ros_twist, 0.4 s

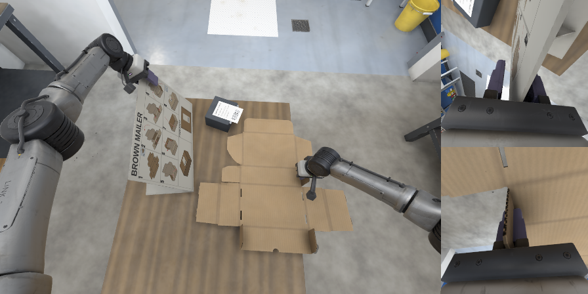R 438 -318 831, 1 0 -100, 0 100 0, 2. L 705 291 1022, 7 -49 -87, -11 86 -50, 30. Base. Head 3 68. Camera 217 3 1619, 38 2 -93, 6 -100 0

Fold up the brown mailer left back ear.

right_twist: {linear: {x: 0.000, y: 0.000, z: 0.000}, angular: {x: 0.00, y: 0.00, z: 0.00}}
right_gripper: {position: 0.000}
left_twist: {linear: {x: -0.007, y: 0.047, z: 0.081}, angular: {x: 0.00, y: 0.00, z: 0.00}}
left_gripper: {position: 0.030}
cmd_vel: {linear: {x: 0.000, y: 0.000}, angular: {z: 0.000}}
head: {pan: 0.00, tilt: 0.00}
